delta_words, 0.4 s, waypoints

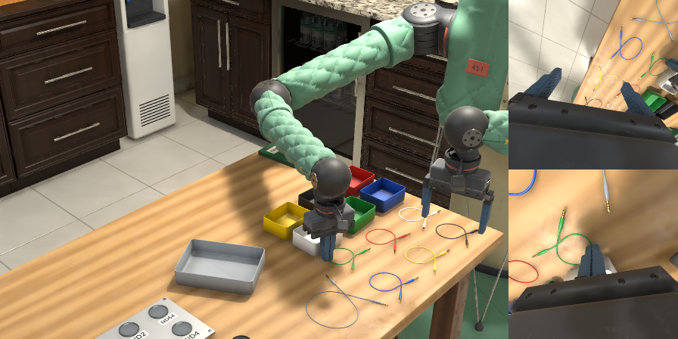R 161 976 1352, 0 100 0, -90 0 -44, 1. L 408 810 1245, 0 100 0, -85 0 53, 110. Camera 989, 0 48 88, 100 1 0

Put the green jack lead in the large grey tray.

R right 7 up 149 away 3 tipnear 1 cw 6 close 1 L tipaway 0
